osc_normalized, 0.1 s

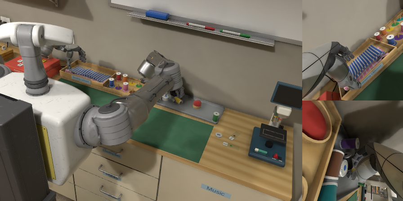R 756 -236 23, -29 -64 -71, 89 -45 4, 21, tips 16 33 134, 24 71 136, 7 70 135, -11 66 131. L 671 339 118, 13 -3 -99, -96 23 -14, 77, tips 11 -4 134, 25 -97 135, 6 -98 135, -12 -98 131. Base. Camera -465 -562 851, 77 30 -56, 40 -91 7

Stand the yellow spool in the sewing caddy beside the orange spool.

[0.000, -0.002, 0.026, 0.000, 0.000, 0.000, 0.88, 0.000, 0.000, 0.000, 0.000, 0.000, 0.000, 0.000, 0.000, 0.000, 0.000, 0.000, 0.000, 0.000, 0.000, 0.000, 0.000, 0.000, 0.000, -0.48, 0.000, 0.000, 0.000, 0.000, 0.000, 0.000, 0.000, 0.000, 0.000, 0.000, 0.000, 0.000, 0.000, 0.000, 0.000]
